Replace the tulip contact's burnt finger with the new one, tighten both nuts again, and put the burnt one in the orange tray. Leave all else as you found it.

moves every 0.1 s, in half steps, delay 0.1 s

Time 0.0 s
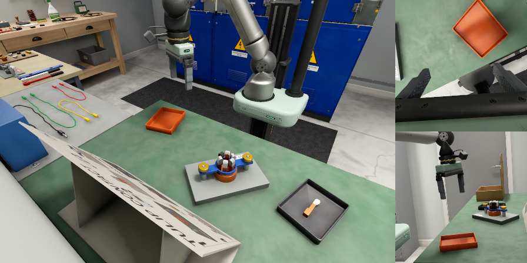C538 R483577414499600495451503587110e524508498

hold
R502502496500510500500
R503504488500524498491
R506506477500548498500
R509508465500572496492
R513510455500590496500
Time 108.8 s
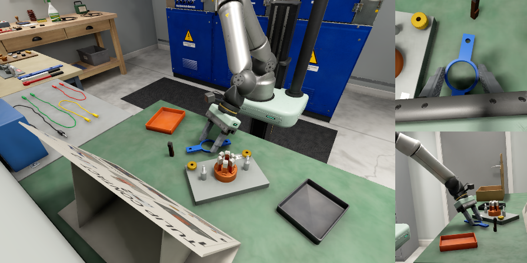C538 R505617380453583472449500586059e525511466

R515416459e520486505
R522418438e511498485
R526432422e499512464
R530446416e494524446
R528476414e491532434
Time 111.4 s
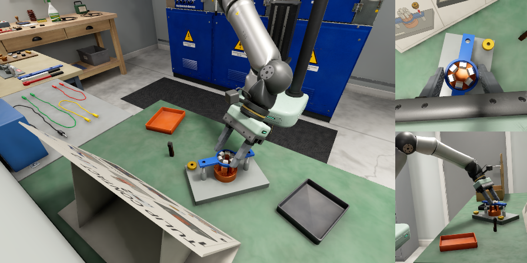C538 R515600348453583472449500586059e527519447

R500510500
R500510500
R500510500
R500508500
R500508500
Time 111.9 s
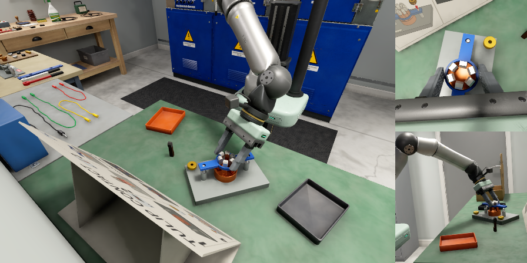C538 R515603348453583472449500586059e526520446

R500510500
R500510500
R500508500
R500508500
R500510500
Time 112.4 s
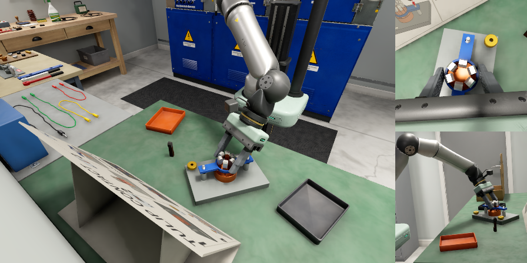C538 R515606348453583472449500586059e526520445

R500510500
hold
hold
R500500500500500500513
hold
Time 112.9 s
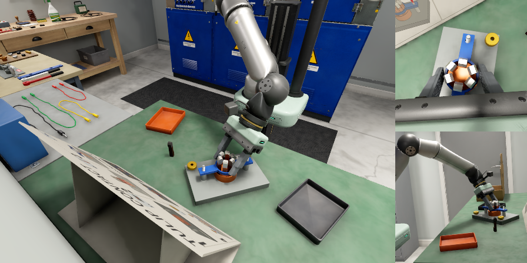C538 R515607348453583472449500586060e526521445

hold
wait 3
R500484500e496498506
R502464502
R504442504504496498500
R509432509510490495485
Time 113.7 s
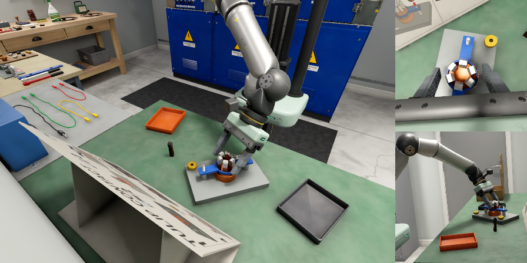C538 R516604348453583472449500586072e526520446

R526454526525472488500
R543486541541452481483e467510520
R552506548544440475500e453526513
R552516550540438471495
R550522547534442469500
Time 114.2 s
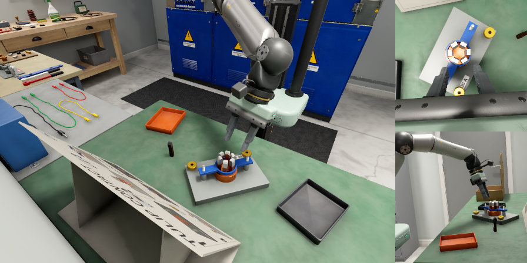C538 R524594356473595483422489562043e521520452

R545526541528448472500
R534524532518460479500
R520516521511474485500
R511508509507488491500
R504504504
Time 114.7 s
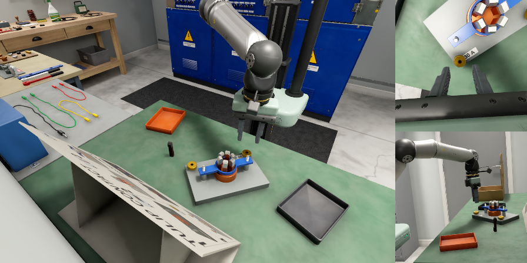C538 R535600366499600499402499522038e511528453

hold
hold
hold
hold
R500518500
R500540500
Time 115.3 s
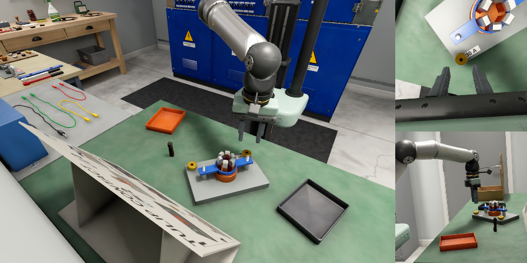C538 R535600366500600500402500521038e511528452

R498556498500498498500
R500560498e481528489
R500546500e487522491
R500528502e494510496
R500512502e498504498
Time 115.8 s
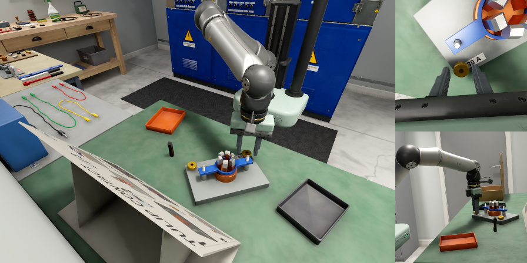C538 R535614366501600500402501520038e508534450

Re500502500
hold
R500500498500500500462
hold
hold
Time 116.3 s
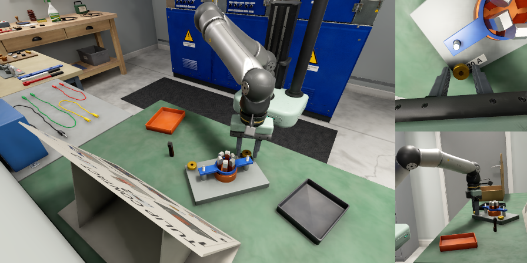C538 R535615366501600500402501520027e508534449

hold
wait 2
R500484500
R500466500
R500442500
R498428494
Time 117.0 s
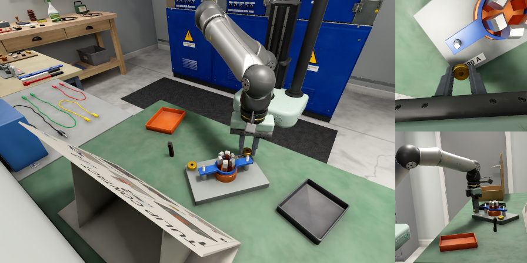C538 R535612366501600500402501520025e508533450

R494444466
R490470439
R490488441500500502500
R493494460
R494498478
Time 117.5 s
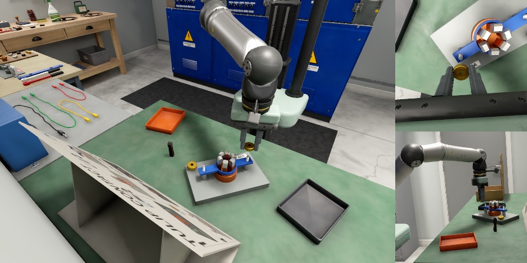C538 R533599356500600501402500520025e513533444

R497502492
hold
R500500500
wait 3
R500504500
R500510500
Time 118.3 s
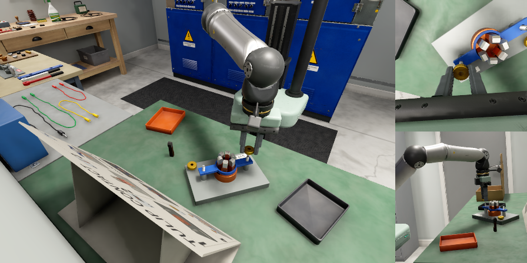C538 R532599353500600500402500520025e514534441

R500512500e492510499
R502510500
R500510500
R500510500
R500510500
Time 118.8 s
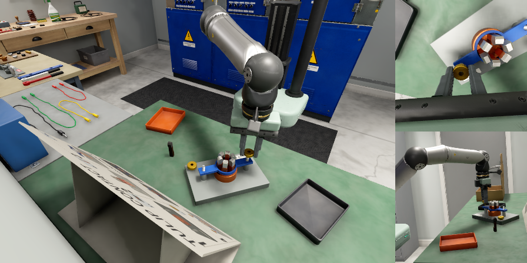C538 R533602353500600500402500520025e513536441

R500510500
R500510500
R500510500
R500506500
hold
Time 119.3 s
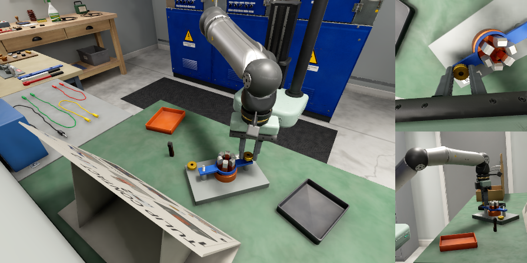C538 R532605353500600500402500520025e512537441

hold
R502502500500550500500
R502502500500600500500
R502504500500616500500e524474500
R500504500500616500500
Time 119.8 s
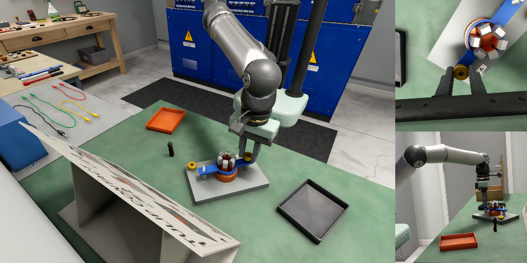C538 R532605353500600500423500564025e515534441

R500504500500616500500
R502504500500616500500
R502504500500616500500
R502504500500616500500e528480498
R502504500500616500500
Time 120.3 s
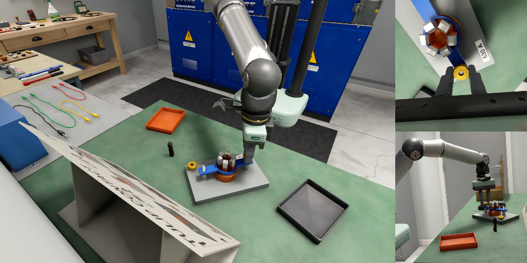C538 R532605353500600500524500597025e523526441

R502502500500616500500
R502502500500616500500
R502502500500616500500
R502504500500616500500e526488494
R502504500500616500500
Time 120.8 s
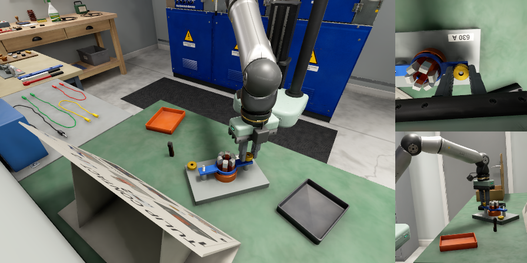C538 R532605353500600500598500520025e532520440

R502504500500614500500
R502504500500614500500
R502504500500616500500
R502504500502616500500
R502504500502616500500
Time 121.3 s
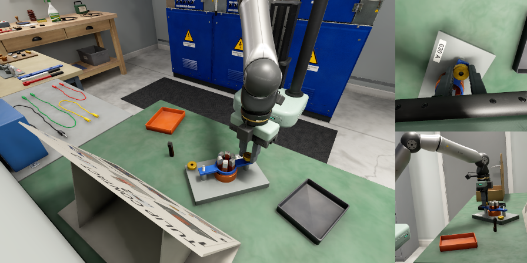C538 R532605353500600500561500421025e541517438

R502504500500616500500e522494494
R502504500500616500500
R502504500500616500500
R502504500500616500500
R502504500500610500500
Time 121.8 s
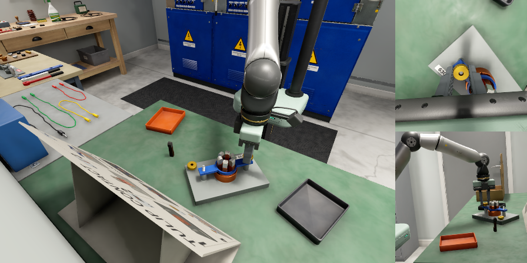C538 R532605353500600500455500411025e548515436

R502502500500578500500
R502504500500542500510
R500504500500518500509
R500502500502506500500
R500500500
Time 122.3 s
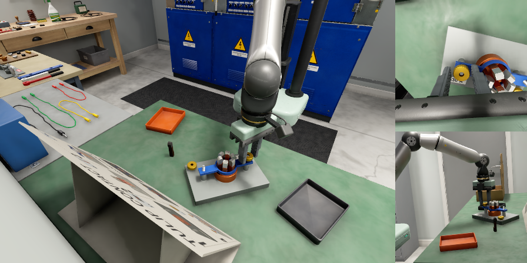C538 R533606353500600500416500445034e553515435

R500500500500490500500
R500500500500450500500
R500500500500406500500e473502508
R500500500500386500500
R498500500500384498500
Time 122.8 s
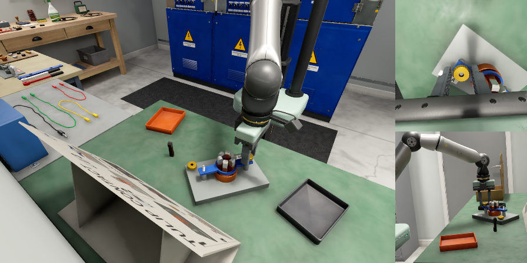C538 R533606353500600501452500412034e550515436

R502500500500384498500
R500500500500384500500
R500500502500386500500
R500500500500386500500e467510508
R500500500500384500500
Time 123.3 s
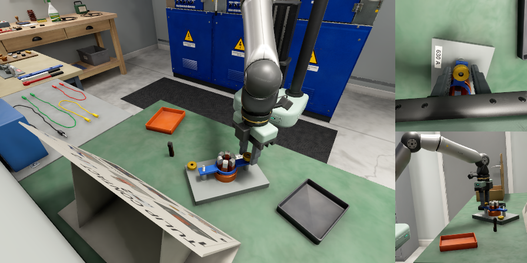C538 R533605353500600500558501419034e543517438

R500500500500384498500
R500500500500384498500
R498500500500384500500
R500500500500384500500
R502502500500384500500e464518505
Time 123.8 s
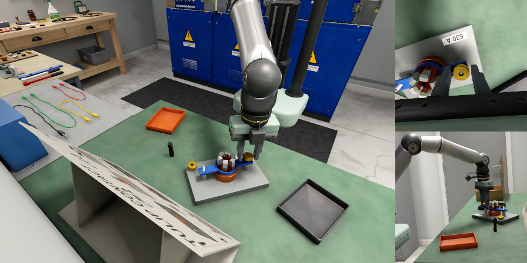C538 R533605353500600500598500517034e534520439

R500500500500384500500
R500500500500386500500
R500500500500384500500
R500502500500384500500
R500500500500384498500e464526503
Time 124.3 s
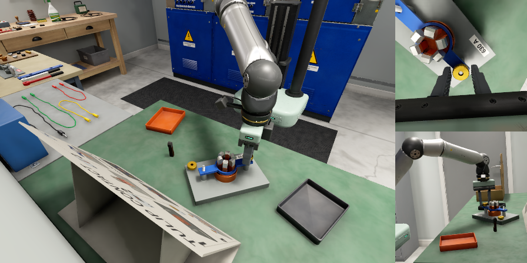C538 R532605353500600500527500596034e525525440

R500500500500384498500
R498500500500386500500
R502500500500384500500e470530500
R500500500500384500500
R498502500498392500500
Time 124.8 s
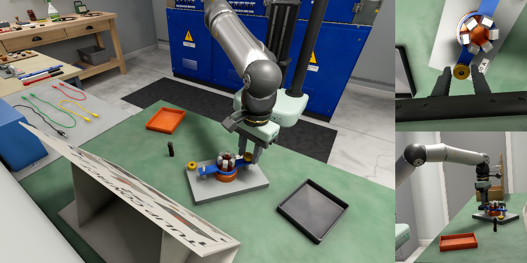C538 R533605353500600501425500566034e516532441

R502500500498422500500
R500500500500456500466
R500500500502480500500
hold
hold
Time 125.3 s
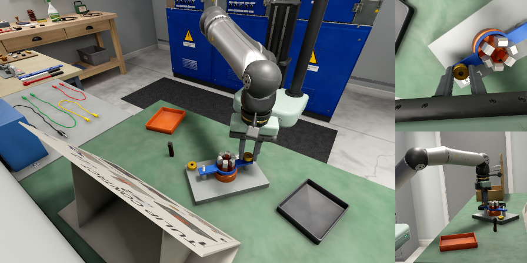C538 R532605353500600500402500520025e512536441

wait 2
R500500500500550500500e506492502
R500500500500600500500
R500500500500616500500
R500500500500616500500
R500500500500616500500e526476500
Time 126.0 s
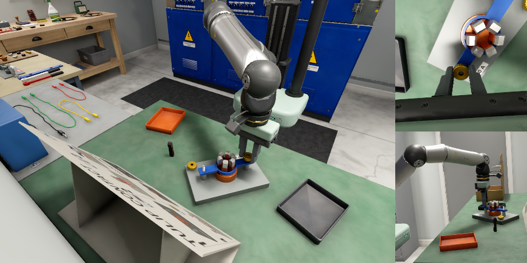C538 R532605353500600500431500572025e516532441

R500500500500616500500
R500500500500616500500
R500500500502616502500
R500500500502616502500e530480496
R500500500500616500500
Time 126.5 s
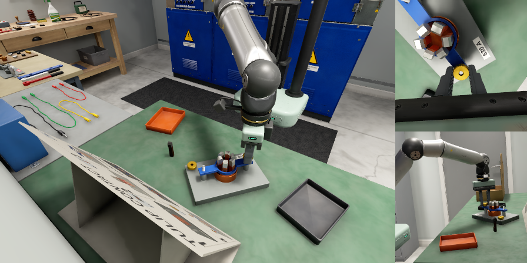C538 R533605353500600500535500594025e525525440

R500500500500614500500
R500500500502614500500
R500500502500616500500
R500500502500616500500
R500500502502616500500e526490494
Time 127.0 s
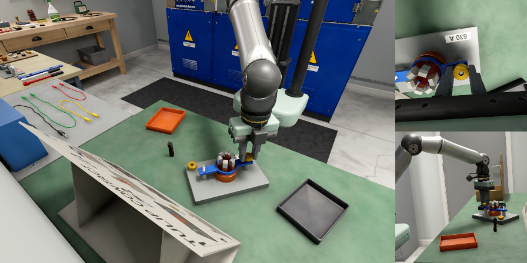C538 R532605353500600500600500510025e534520439

R502500502502616500500
R502500502502616500500
R502500502502616500500
R502500502500616500500
R502500500500616500500e524496494
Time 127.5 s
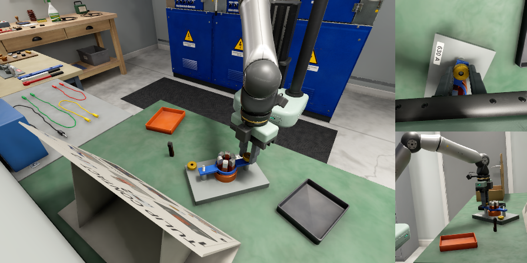C538 R532605353500600500552500414025e542517438

R502500500502616500500
R502500500500616500500
R502500500500614500500
R502500500500608500500
R502500500500580500500
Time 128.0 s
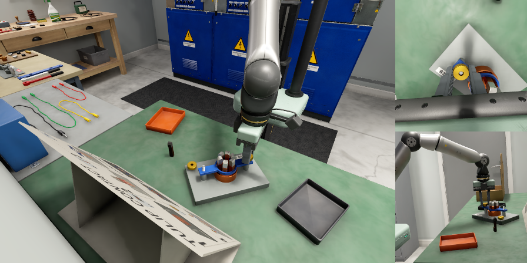C538 R532606353500600500445500416025e550515436

R502500500500544500510
R502500500500518500509
hold
hold
R498500500500492500500
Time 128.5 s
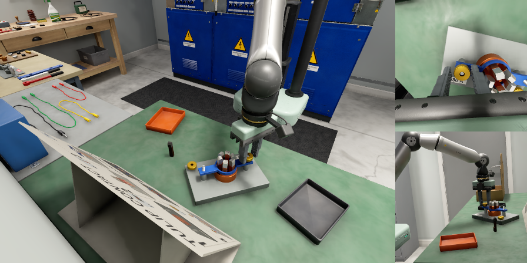C538 R533605353500600500416500445034e553515435

R500500500500450500500
R500502500500406500500e470504506
R500502500500388500500
R498500500500384500500
R500498500502384500500
